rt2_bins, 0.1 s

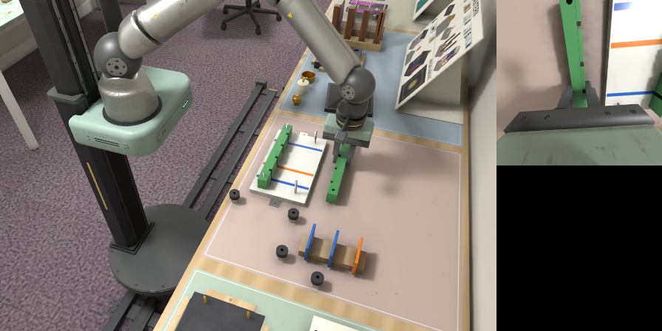R 629 23 29, 0 0 -100, -100 1 0, 23. Camera 661 -758 754, -25 66 -71, 94 33 -2

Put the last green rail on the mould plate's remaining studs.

0 128 128 136 128 128 128 255
